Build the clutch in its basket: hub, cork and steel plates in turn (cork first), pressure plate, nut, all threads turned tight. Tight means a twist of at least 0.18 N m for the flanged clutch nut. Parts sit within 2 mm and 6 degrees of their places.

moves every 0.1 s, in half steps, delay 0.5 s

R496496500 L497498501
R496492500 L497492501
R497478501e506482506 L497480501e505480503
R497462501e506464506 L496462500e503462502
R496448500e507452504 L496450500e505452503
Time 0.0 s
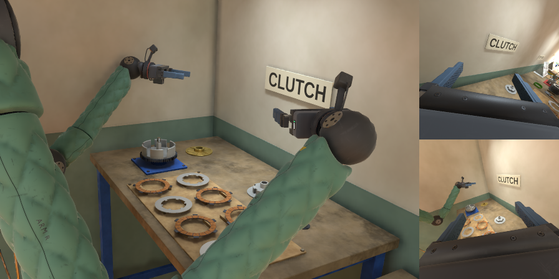C518 R553557471488507599599497512110e468628373 L481572657599507485486491401110e373634573

R496444500e511452504 L496446500e506452506
R497446501e511454504 L497448501e508452507
R497456501e507456504 L497456501e505454503
R497456501e505456503 L497456501e505454503
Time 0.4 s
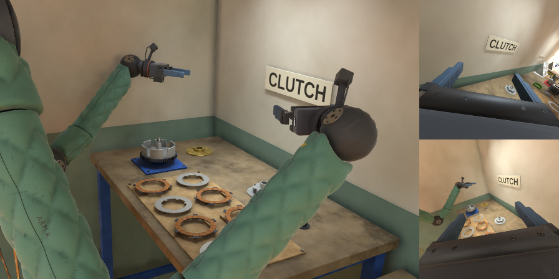C518 R553554471488507599599497512110e468627373 L481569657599507485486491401110e373633573

R496454500e506456506 L497456501e506454501
R496464500e500460507 L496464500e503458499
R496480500e499474506 L496480500e502470497
hold
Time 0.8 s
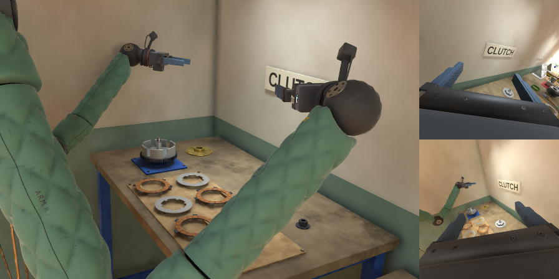C518 R553543471488507599599497512110e469617373 L481559657599507485486491401110e373623573

hold
hold
hold
hold
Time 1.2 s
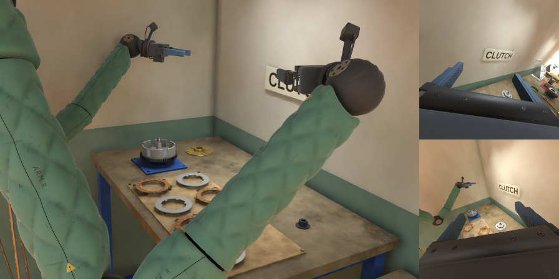C518 R553536471488507599599497512110e468608373 L481551657599507485486491401110e373614573

R495494501
R496494507503500499500
R499492513504500500500e511498509
R502490520508500502500e512498507
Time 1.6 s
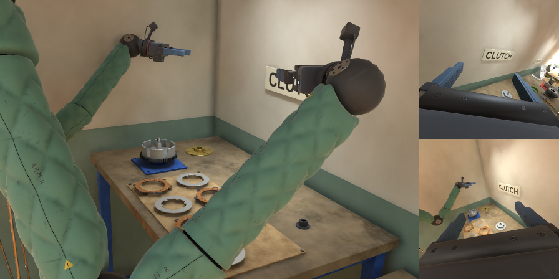C518 R553536471488507599599497512110e467607373 L481551657599507485486491401110e373613572

R503488527511502502500e510498511
R505488535513502501500e510500515
R506486541517502503500e511500516
R508486546518502506500e512502519
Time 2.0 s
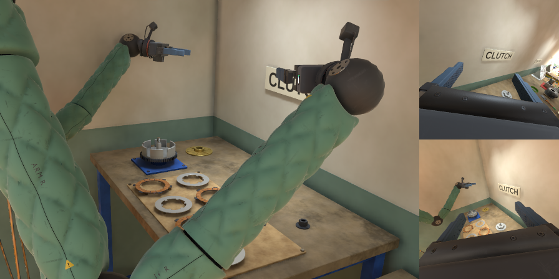C518 R553536472488505599599497512110e468607374 L481551657599507485486491401110e373613572

R509486552519504507500e513502522
R512486558521506508500e514502524
R515488562523508509500e515502525
R518490564523510511500e514502527
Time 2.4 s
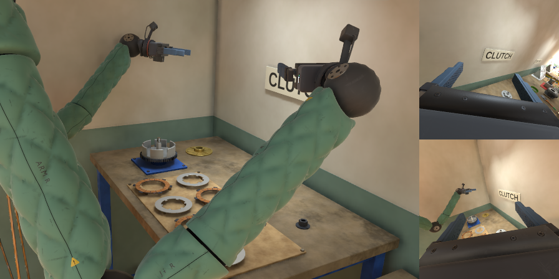C518 R554534479489496599599498511110e469607375 L481551657599507485486491401110e373613572

R520494568524512514500e515502530
R521498570523512516500e517502531
R525506575522514518500e517502533
R528514575518518520500e517502533
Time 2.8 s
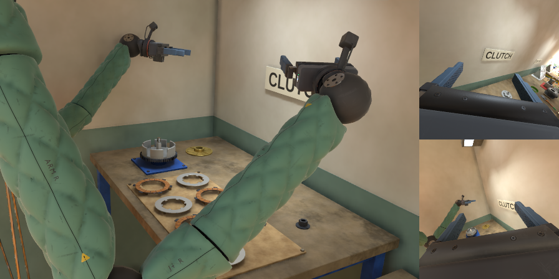C518 R557532490493482598600502508110e470608378 L481551657599507485486491401110e373613572

R529524577517520522500e516502535
R528534579514522524500e516500535
R527546581510522527500e515500537
R525560580506524529500e517500538
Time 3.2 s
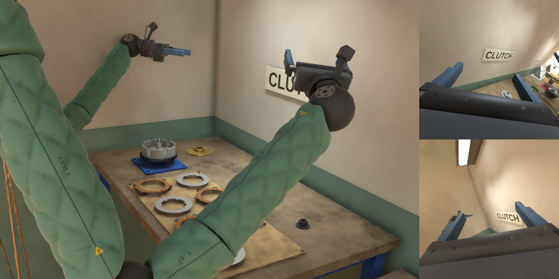C518 R563532506505464593599513500110e473608383 L481551657599507485486491401110e373613572

R525574580501526531500e518500536
R518588580495526532500e518498536
R513600577491526532500
R503610574483526532500
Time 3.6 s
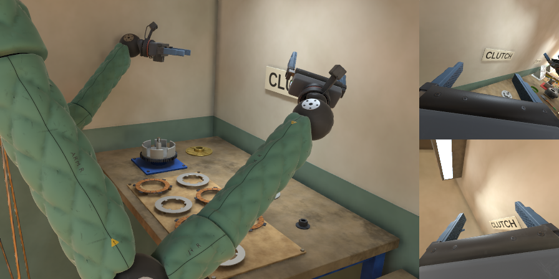C518 R569538521523457587595529489110e475608388 L481551657599507485486491401110e373613572

R497620568479526532500e522494534
R492622560476526530500e518496541
R483630557473526530500
R480620549470524527500
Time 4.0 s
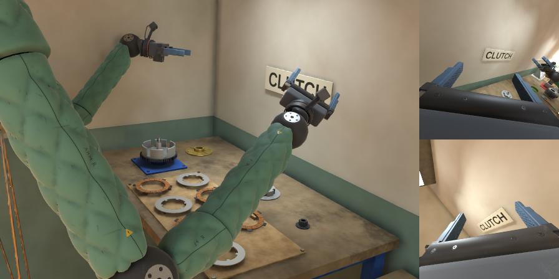C518 R575556538548465581583549472110e477609394 L481551657599507485486491401110e373613572

R478616545469524526500
R478602538468524523500e524492558
R475592534466522522500e523490563
R473580530466520519500e523490567
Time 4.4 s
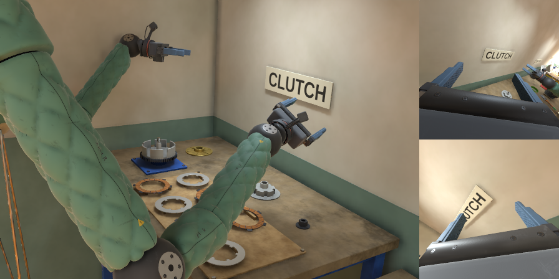C518 R574582553568490573563559450110e479609401 L481551657599507485486491401110e373613572

R470568527467520517500e519490569
R470560524468518516500e518490571
R470548519469516514500e515488569
R469542514470516512500e515488565
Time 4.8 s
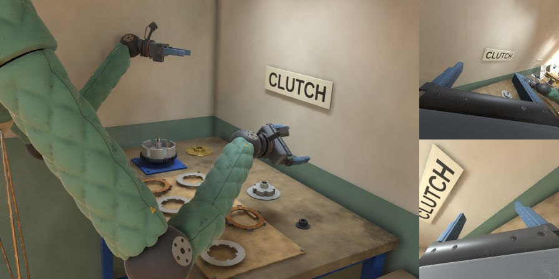C518 R570609563579522557539553425110e483608413 L481551657599507485486490401110e373613572

R468534511471514511500e514486564
R467530508471512511500e511486560
R470524503473510510500e510486554
R471518502477510507500e508488549
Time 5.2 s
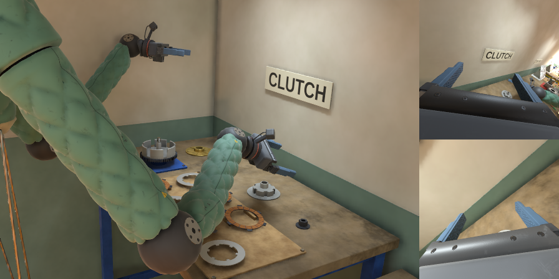C518 R564622568582540541525539411110e486607422 L481551657599507485486490401110e373614572

R474514501480510507500e508488546
R477508500483508506500e505488542
R480506498485506505500e505490535
R485504498488504505500e503492530
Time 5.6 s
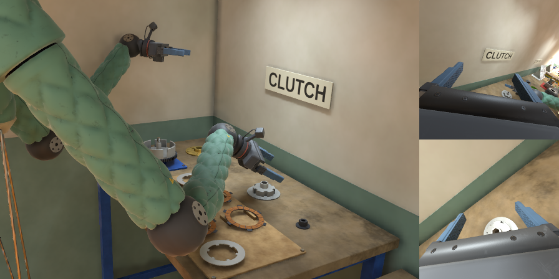C518 R557630570582554520512518402110e489604435 L481551657599507485486490401110e373613572

R489502498490502501500e503494527
R492500498493502500500e501496522
hold
hold
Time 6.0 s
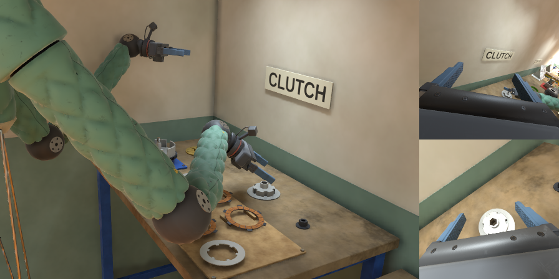C518 R552633571580559508506505400110e490602441 L481551657599507485486490401110e373613572

R499498497
hold
hold
hold
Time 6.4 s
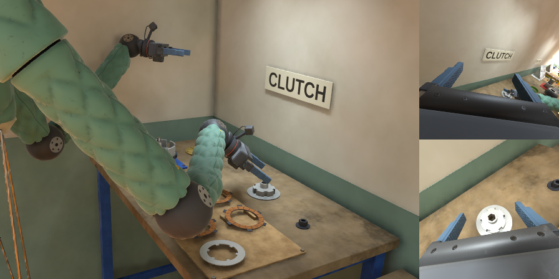C518 R551634571580560504505500400110e490601443 L481551657599507485486490401110e373614572

R499496497
R499494495
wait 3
R501506498500500500472
R503516499500500500460
R505528499500500500460
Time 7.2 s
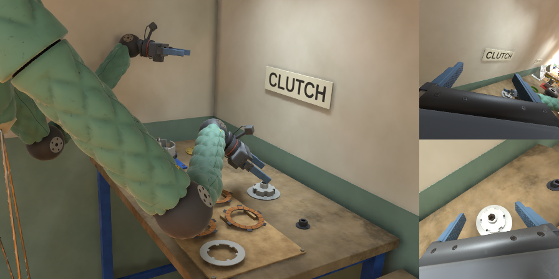C518 R550633571580560503505500400110e491601443 L481551657599507485486490401110e373614572

R505532499502500501460
R503530499502500501470
R501522498
R499512497
R499504497
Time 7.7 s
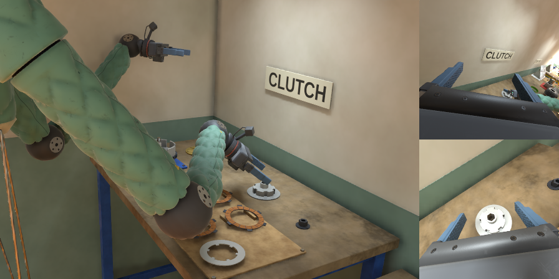C518 R551635571580560503504500400098e490601443 L481551657599507485486490401110e373614572

hold
hold
R498496499500500500460
R498496499500500500460
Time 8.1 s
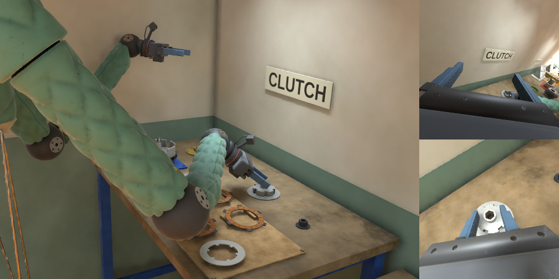C518 R552642571579561504504500400046e489603443 L481551657599507485486490401110e373614572

R499498497500500500460
R499498497500500500464
hold
hold
R499496497 L498496496
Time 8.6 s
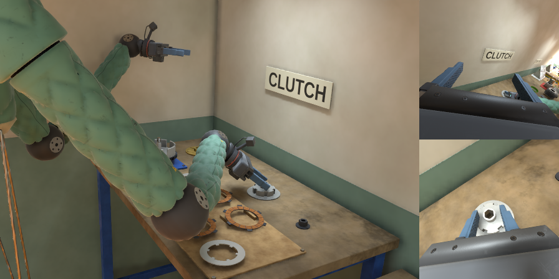C518 R552643571579561504504500400046e489603444 L481551657599507485486490401110e373614572

R499486497 L489492491
R494472499500498500500 L474484485502498501500
R472458509501494498500 L451472473504496505500
R444452520501490498500 L431464464506496506500
R421454532500486500500 L418456461506496506500
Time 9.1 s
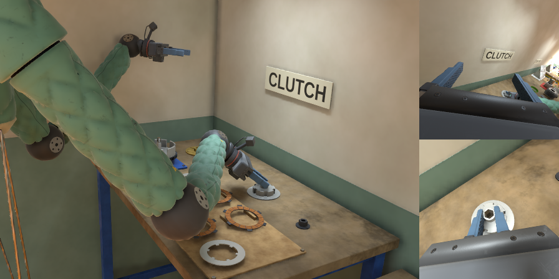C518 R552643571579561504504500400023e489603444 L481551657599507485486490401110e373614572

R409460537500484500500 L415454459506494506500
R405466539500484500500 L419454459506494506500
R405466539500484500500 L422454459506496506500
R407466540500482500500 L432456462504496505500e474502508
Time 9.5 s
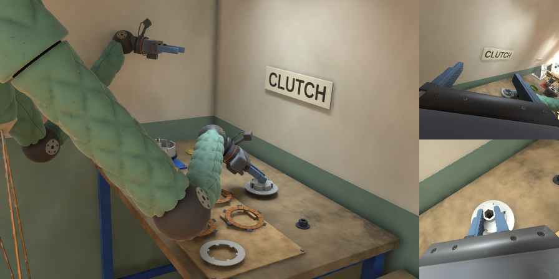C518 R546636573579561507509500400023e489602443 L472547653599510488488492401110e367616571

R405464539500482500500 L445464468504496505500e480500507
R402464540500482500500 L461474475e486498508
R406464537501482498500 L477482484501500503500e493496508
R402464540501482498500 L489490491
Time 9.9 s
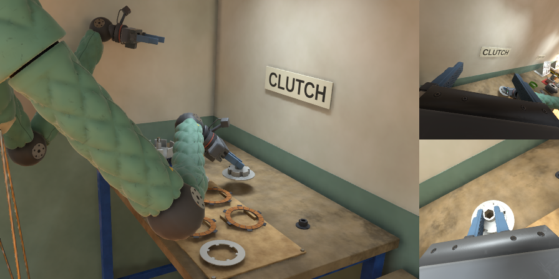C518 R528630581578561515519500402023e487604445 L456539646599514492493496400110e359618571

R403464538500482500500
R400466539500482500500
R400466539500484500500 L500496496
R404472536500486500500
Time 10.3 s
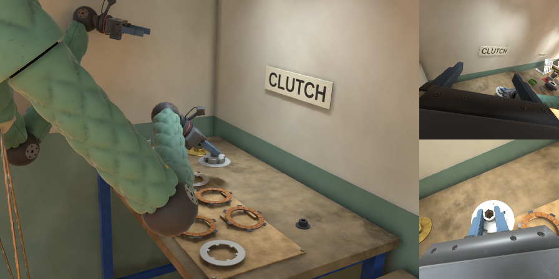C518 R508623589575561525531500405023e483605451 L445533640598518495495498400110e353619572

R410480535502488501500
R423490529502492501500
R438496522
R457498514
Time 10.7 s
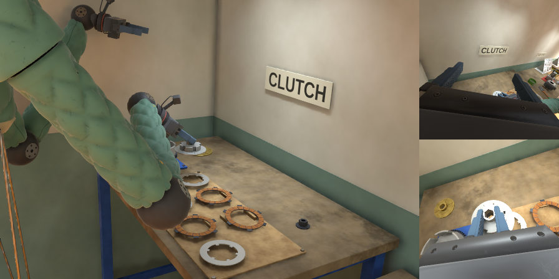C518 R485615599571560535545499411023e478605460 L445532640598518495495498400110e353619572

R475498506
R487496502
hold
hold
